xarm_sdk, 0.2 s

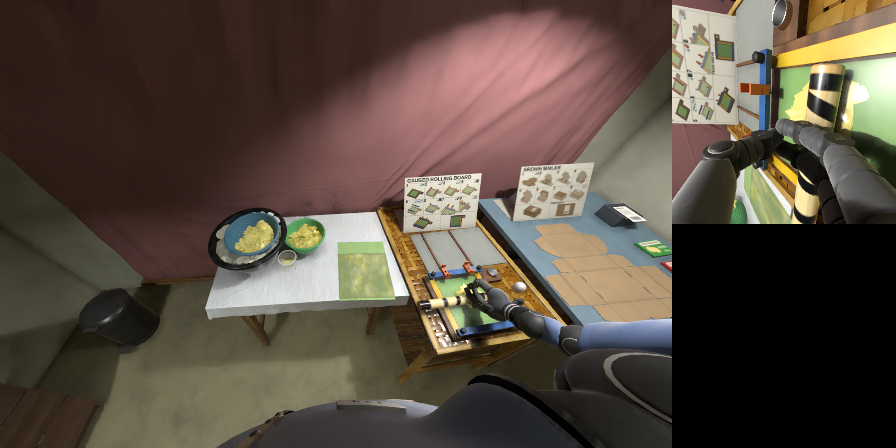R 488 -637 83, 77 -1 -64, -64 1 -77, 0, tips 0 -12 176, 15 -1 175, -15 -1 175. Base. Camera 130 -20 934, 69 -11 -71, -16 -99 0
arm.set_servo_cartesian([488.1, -636.9, 83.2, -129.7, 0.0, -90.7])
arm.set_gripper_position(0)
arm.move_thumb(0.0, -11.9, 176.1)
arm.move_index(15.2, -1.0, 174.7)
arm.move_middle(-15.2, -1.3, 175.0)
base.move(0.0, 0.0, 0.0)

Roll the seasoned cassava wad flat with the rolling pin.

arm.set_servo_cartesian([499.9, -637.6, 76.4, -126.3, -0.5, -90.6])
arm.move_thumb(0.0, -9.8, 175.5)
arm.move_index(15.2, 6.8, 177.8)
arm.move_middle(-15.2, 5.6, 177.4)
